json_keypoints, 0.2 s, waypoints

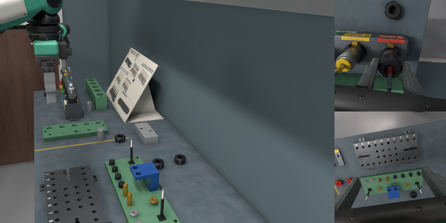R 461 -424 334, 0 0 -100, 0 100 0, 110. L 577 512 144, -1 0 -100, 14 99 0, 41. Base. Camera 435 -1146 568, 39 84 -38, 91 -40 6
{"right": {"points": [460.3, -423.8, 454.0, 460.7, -488.9, 334.0, 460.7, -358.9, 333.9]}, "left": {"points": [578.0, 512.4, 263.6, 581.2, 542.6, 143.5, 572.9, 481.7, 143.7]}, "base": [0.0, 0.0, 0.000]}

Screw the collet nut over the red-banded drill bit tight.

{"right": {"points": [460.5, -424.0, 453.8, 460.9, -489.1, 333.8, 461.0, -359.1, 333.7]}, "left": {"points": [577.9, 512.2, 263.5, 582.1, 548.3, 143.4, 571.5, 475.6, 143.7]}}
